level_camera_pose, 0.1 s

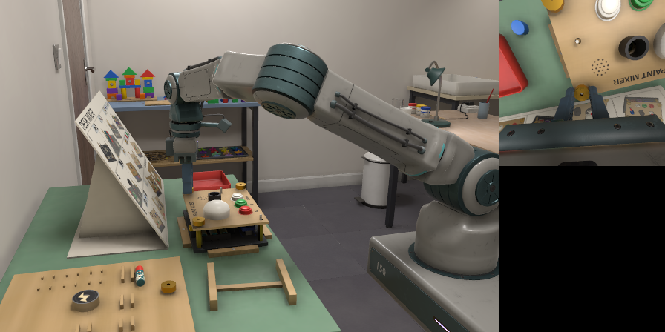R -140 349 1001, 0 100 0, 6 0 -100, 23. Base. Camera 423, 0 29 96, 100 0 0
R465587500500600500506500400023 B500500500

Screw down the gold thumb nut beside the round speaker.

R465587500500600500508500400000
